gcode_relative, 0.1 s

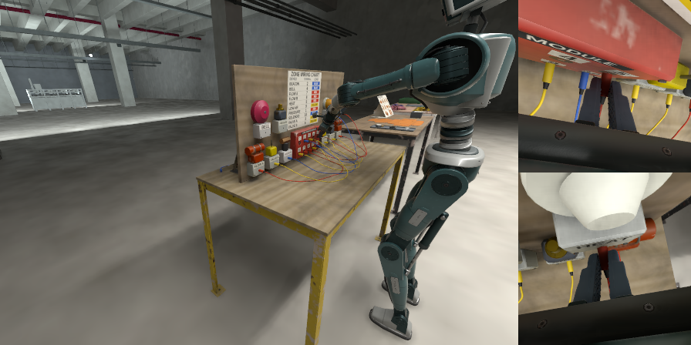R 608 -408 231, 49 -18 -85, 0 -98 21, 11. L 607 -104 123, 49 -37 -79, 1 -91 42, 11. Base. Camera -9 1164 420, 62 -69 -37, -75 -66 -2

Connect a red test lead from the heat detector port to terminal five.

T1 G91 G1 X1.0 Y0.2 Z0.1 A0.0 B0.0 C0.0 S0.1
T2 G91 G1 X1.1 Y0.2 Z0.0 A0.0 B0.0 C0.0 S0.0
M100 (base) -0.3 0.1 0.0
